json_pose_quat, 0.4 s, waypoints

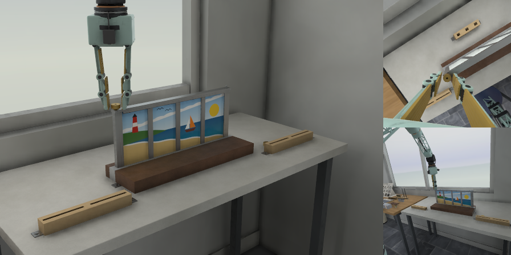R 887 235 246, 0 0 -100, -63 -77 0, 37. Base. Camera -198 885 567, 72 -62 -31, -65 -76 1
{"arm": {"position": [0.887, 0.235, 0.246], "rotation": [0.002, 0.942, -0.336, 0.000], "gripper": 0.037}, "base": [0.000, 0.000, 0.000]}

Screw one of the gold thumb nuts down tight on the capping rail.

{"arm": {"rotation": [0.001, 1.000, -0.016, 0.001]}}
